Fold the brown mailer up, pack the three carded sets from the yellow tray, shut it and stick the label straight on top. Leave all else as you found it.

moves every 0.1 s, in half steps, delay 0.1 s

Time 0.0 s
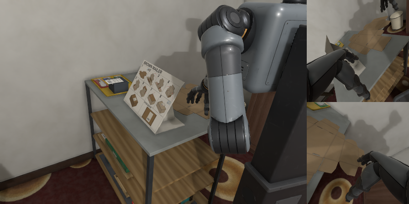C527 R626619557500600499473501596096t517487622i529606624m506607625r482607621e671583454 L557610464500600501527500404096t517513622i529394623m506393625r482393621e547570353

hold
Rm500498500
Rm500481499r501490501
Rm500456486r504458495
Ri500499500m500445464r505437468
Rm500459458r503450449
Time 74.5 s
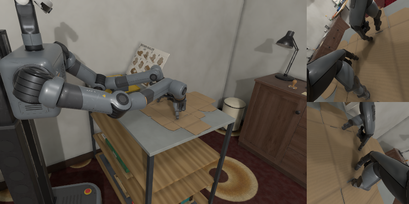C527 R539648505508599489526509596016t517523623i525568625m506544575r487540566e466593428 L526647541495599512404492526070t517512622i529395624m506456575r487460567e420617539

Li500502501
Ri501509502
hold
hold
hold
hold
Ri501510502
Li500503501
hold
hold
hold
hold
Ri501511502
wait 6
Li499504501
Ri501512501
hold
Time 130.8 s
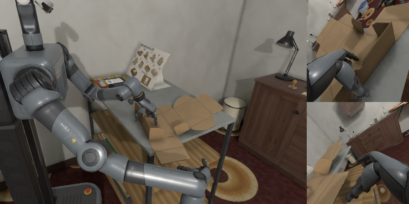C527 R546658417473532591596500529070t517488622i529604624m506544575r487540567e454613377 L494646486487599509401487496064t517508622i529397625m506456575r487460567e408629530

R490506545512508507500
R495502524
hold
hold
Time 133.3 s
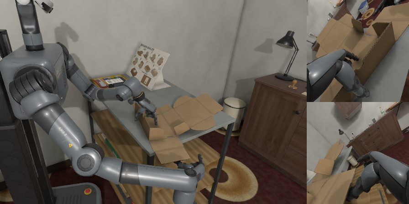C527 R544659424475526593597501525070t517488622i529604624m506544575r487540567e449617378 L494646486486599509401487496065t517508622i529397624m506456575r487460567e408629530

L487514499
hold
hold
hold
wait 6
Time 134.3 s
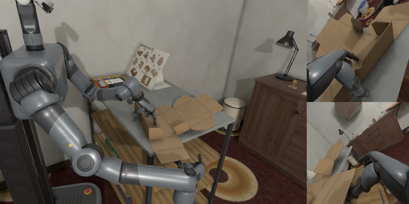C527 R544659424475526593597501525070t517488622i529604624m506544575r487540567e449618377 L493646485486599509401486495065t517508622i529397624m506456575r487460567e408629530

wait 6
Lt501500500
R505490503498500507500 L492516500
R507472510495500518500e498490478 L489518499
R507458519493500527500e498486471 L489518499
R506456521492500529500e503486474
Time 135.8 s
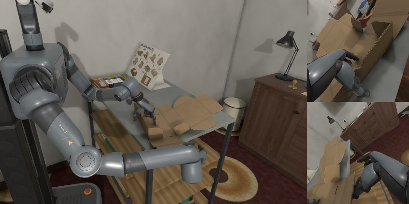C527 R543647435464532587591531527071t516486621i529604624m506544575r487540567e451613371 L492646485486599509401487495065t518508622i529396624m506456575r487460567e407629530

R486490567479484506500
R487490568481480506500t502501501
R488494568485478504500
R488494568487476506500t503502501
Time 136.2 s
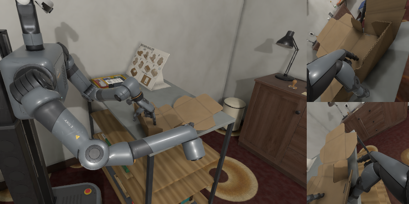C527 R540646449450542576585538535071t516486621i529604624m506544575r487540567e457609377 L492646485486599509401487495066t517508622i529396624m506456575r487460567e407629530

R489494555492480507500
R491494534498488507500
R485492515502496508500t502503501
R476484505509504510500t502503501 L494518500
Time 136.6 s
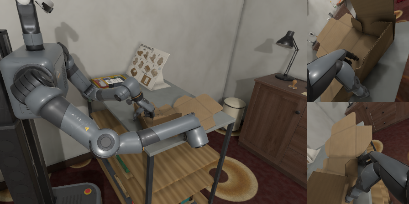C527 R536644457440541569579544543070t517488622i529604624m506544575r487540567e461606383 L492646485486599509401487495065t517508622i529397624m506456575r487460567e407629530

R468476499513508515500
R465474495514510519500
R467474495516510520500t501499500
R467480493517512522500
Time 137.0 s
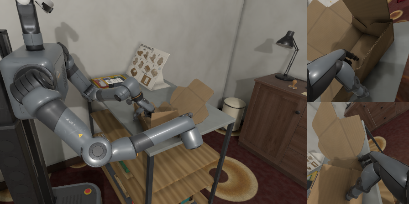C527 R530638456441526577576549542070t518489622i529606623m506544575r487540567e455611376 L492646485487599509401487495065t517509622i529397624m506456575r487460567e407630530

R467484493515512525500
R471488494515510523500t501499500
R479492498513508515500i500498501e475510478
R488496501507506508500t500499499
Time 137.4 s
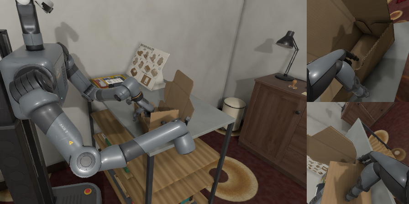C527 R524634455446509583572556541072t518487622i529608623m506544575r487540567e448614370 L492646485487599509401487495065t517509622i529398625m506456575r487460567e407630530

R491498505500512506500i500496502
R492496509495522506500
R490496509495526506500i499494502
R490496509497522503500t500501501 Lt501500500
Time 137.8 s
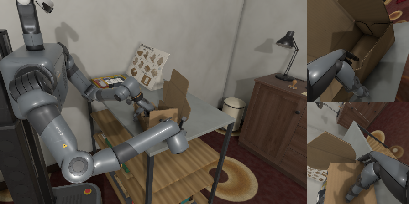C527 R523634456458509590575560529073t517486621i529606623m506544575r487540567e443616365 L492646485487599508401487496064t517508622i528400625m506456575r487460567e406630530

R493500510495520497500
R492502515493522490500i500497501
R490504515491522484500t501504502
R490508515490518480500
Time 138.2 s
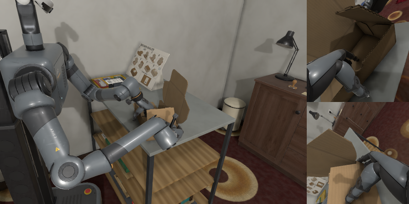C527 R522634458473516595582556514072t517485621i529604624m506544575r487540567e437617360 L492646485487599508401487496063t518509622i528401626m506456575r487460567e406630530

R493512512491514478500t501504501 Li499508501
R495514510492510479500t501504501i500499500
R495520510493508481500t500504501
R496530507491504482500t499504501
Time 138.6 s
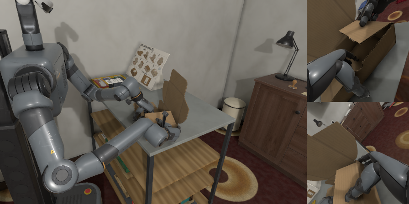C527 R521636459484525596590543504070t519486621i529603624m506544575r487540567e433619360 L492646485487599509401487495064t518509622i528401625m506456575r487460567e406630530

R495530506492502486500t498504502
Rt496504501i500501499 Li499509502
Rt494504501i500502499 Li499510502
Rt492504501i500503499
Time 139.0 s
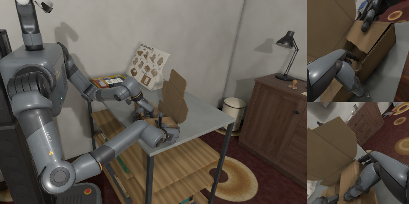C527 R521639459486528595593538502071t522486622i529603624m506544575r487540567e431620360 L492646485487599509401487495064t518509622i528401625m506456575r487460567e407630530

hold
R499516504t491505501
Rt490505501i500502499
Rt489506501i500502499
hold
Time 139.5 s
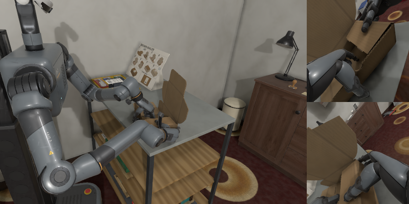C527 R521638459486528595592538502072t520486622i529604624m506544575r487540567e431620360 L492646485487599509401487495064t518509622i528400625m506456575r487460567e407630530

Rt488506501
Ri500503499
Rt488507501
hold
Ri500500499 Lt500499501
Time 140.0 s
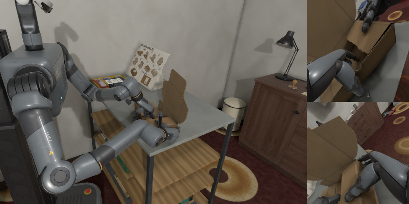C527 R521638459486528595592539502072t518486622i529607623m506544575r487540567e431620360 L492646485487599509401487495064t518509622i528400625m506456575r487460567e407630530

Rt489507501i500499501
hold
Rt488507501
hold
hold
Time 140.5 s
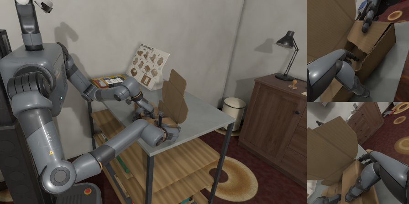C527 R520638459486529595592539502072t517486622i529606623m506544575r487540567e432620360 L492646485487599509401487495063t518508622i528400625m506456575r487460567e407630530

hold
hold
hold
hold
Lt499500500
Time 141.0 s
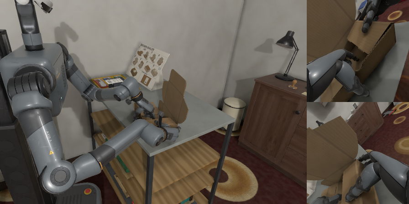C527 R521638459486529595592539502071t517487622i529606623m506544575r487540567e432620360 L492646485487599509401487495063t517508622i528400625m506456575r487460567e407630530

hold
hold
Rt489508501
hold
hold
Lt501500500
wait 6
Rt490508501
hold
R502522501t497503501i500495502
R500526500t499505502i499491503
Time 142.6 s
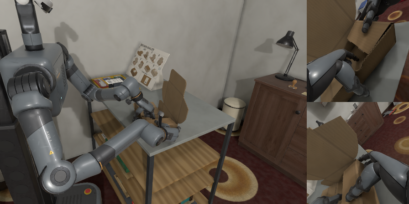C527 R521638459486529595592539502071t517487622i529606623m506544575r487540567e432620360 L492646485487599509401487495063t518508622i528400625m506456575r487460567e407630530

R500526500t499511503i499487504m500500497r500500497
Rt496509502i499490502
Rt495510503m500500497r500500497
Rm500500497r500501498
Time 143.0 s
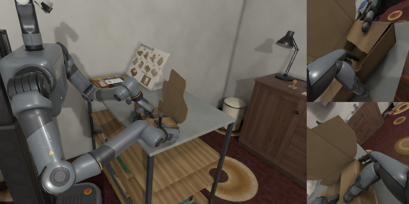C527 R520639459486529595592538502070t522485621i528599626m506544572r487540564e431620360 L492646485487599509401487495063t518508622i528400625m506456575r487460567e407630530

R501520502t495510503i500494501m500500497r500501498
Rt495509502i500494501m500500497r500500497
Rt495510502i500493501m500500497r500500497
Rt495510503i500492502m500500497
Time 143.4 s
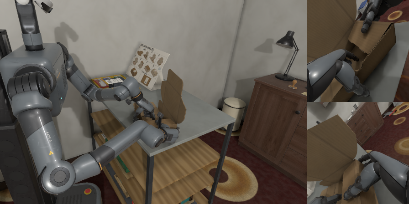C527 R521639459486529595593538502064t523489623i528597626m506544568r487541561e431620360 L492646485487599509401487495063t518508622i528400625m506456575r487460567e407630530

Rt495506502i500495502m500500497r500501498
Rt494504501i500497501r500501498
Rt495504501i500497501r500501499
Rt494510503i499490502m500500501
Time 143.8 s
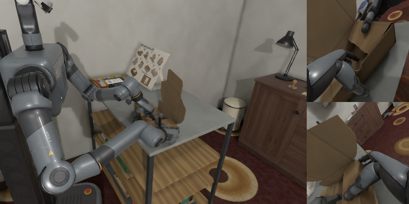C527 R521639459487529595593538501068t523487622i528600625m506544565r487542558e431620360 L492646485487599509401487495063t518508622i528400625m506456575r487460567e407630530

Rt494512503i499489502m500500501
Rt495508502i500494501r500500501
Rm500500502r500500502
Rt495508502i500494501
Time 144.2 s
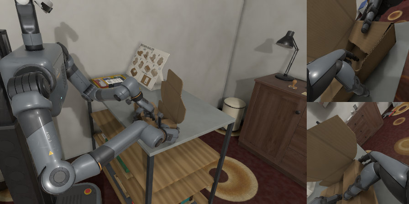C527 R521639459487529595593538501065t523489623i528598626m506544566r487542559e431620360 L492646485487599509401487495063t518508622i528400625m506456575r487460567e407630530

Rt494508502i499493501m500500501
Rm500500498r500500499
Rt494506501i500496501r500500498
Rt495510502i500493501
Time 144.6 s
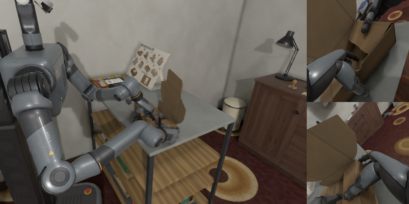C527 R520639459486529595593538502065t523489623i528597626m506544566r487542559e431620360 L492646485487599509401487495063t518508622i528400625m506456575r487460567e407630530

Rm500501499r500501498
Rt494505501i500495501m500501499
Rt494502501i500498501
Rt494501500i500500501m500499501r500499501
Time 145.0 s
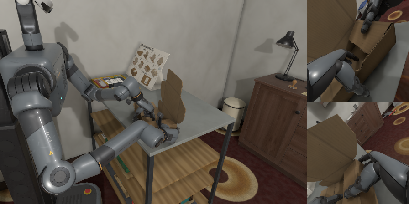C527 R521639459487529595593538502065t523489623i528597626m506545565r486543557e431620360 L492646485487599509401487495063t518508622i528400625m506456575r487460567e407630530

Rt494502500i500499500m500499503r500499503
Rm500499504r500499504
Rt495507502i500495501m500500502r500499502
Rt495506502i500497501
